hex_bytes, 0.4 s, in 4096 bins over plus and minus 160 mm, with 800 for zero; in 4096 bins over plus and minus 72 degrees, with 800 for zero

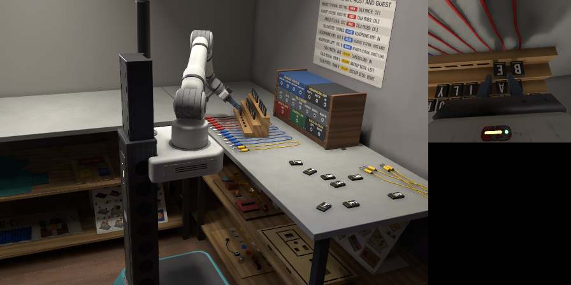R 143 716 2301, 73 68 7, -11 1 99, 35. Base. Camera 796, 1 38 93, 100 -3 0

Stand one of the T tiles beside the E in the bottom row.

4B15AD7167367C97559A3800800800
